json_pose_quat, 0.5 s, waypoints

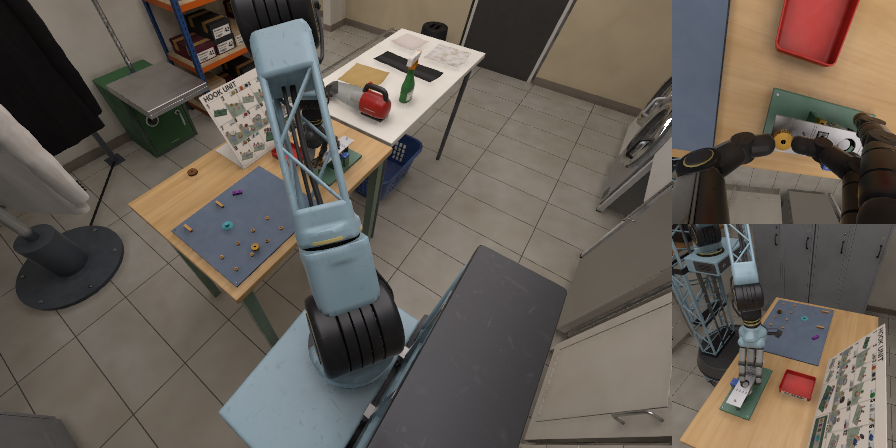R 568 -520 82, 2 -10 -99, 20 -97 10, 18, tips 0 -23 158, 30 98 175, 0 19 160, -30 99 175. Base. Camera -15 145 862, 36 -47 -81, -80 -60 0
{"arm": {"position": [0.568, -0.520, 0.082], "rotation": [0.051, 0.994, 0.101, 0.007], "gripper": 0.018, "thumb": [0.000, -0.023, 0.158], "index": [0.030, 0.098, 0.175], "middle": [0.000, 0.019, 0.160], "ring": [-0.030, 0.099, 0.175]}, "base": [0.000, 0.000, 0.000]}

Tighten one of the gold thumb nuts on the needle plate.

{"arm": {"position": [0.566, -0.520, 0.081], "rotation": [0.050, 0.929, -0.367, -0.023], "gripper": 0.004, "thumb": [0.000, -0.018, 0.155], "index": [0.030, 0.099, 0.175], "middle": [0.000, 0.010, 0.156]}}
